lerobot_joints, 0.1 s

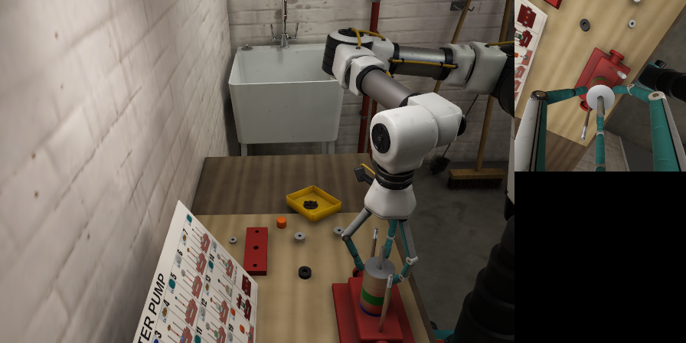R joints 101 5 -89 116 98 -88 -70, 383 164 184, 0 0 -100, -100 -2 0, 57, tips 0 -35 199, 30 17 199, -31 18 199. Torso joints 338. Camera 560 731 788, 7 -83 -56, -100 -5 -5
{"j1.pos": 100.8, "j2.pos": 4.8, "j3.pos": -88.7, "j4.pos": 116.0, "j5.pos": 98.2, "j6.pos": -88.3, "j7.pos": -69.7, "grip.pos": 33, "thumb_x.pos": 0.0, "thumb_y.pos": -35.2, "thumb_z.pos": 198.8, "index_x.pos": 30.3, "index_y.pos": 17.3, "index_z.pos": 199.1, "middle_x.pos": -30.6, "middle_y.pos": 17.5, "middle_z.pos": 199.3, "t1.pos": 338.2}

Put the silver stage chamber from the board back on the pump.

{"j1.pos": 105.3, "j2.pos": 4.7, "j3.pos": -84.5, "j4.pos": 114.3, "j5.pos": 104.0, "j6.pos": -90.7, "j7.pos": -70.6, "grip.pos": 43, "thumb_x.pos": 0.0, "thumb_y.pos": -46.2, "thumb_z.pos": 198.8, "index_x.pos": 40.3, "index_y.pos": 23.3, "index_z.pos": 199.1, "middle_x.pos": -40.6, "middle_y.pos": 23.5, "middle_z.pos": 199.3, "t1.pos": 334.7}
